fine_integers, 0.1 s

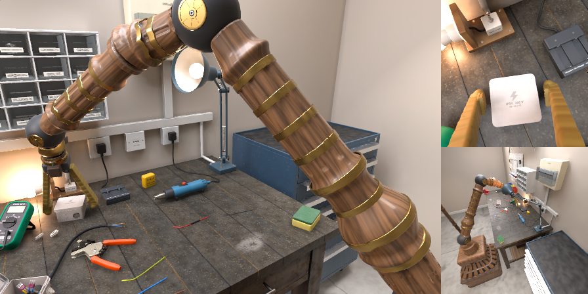R 915 506 896, 36 -11 -93, -28 -96 0, 118. Camera -90 569 1401, 78 -53 -32, -56 -83 0
91454,50554,89579,29984,-4339,5824,11800

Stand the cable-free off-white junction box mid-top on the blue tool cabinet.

91421,50571,89601,29985,-4340,5830,9000
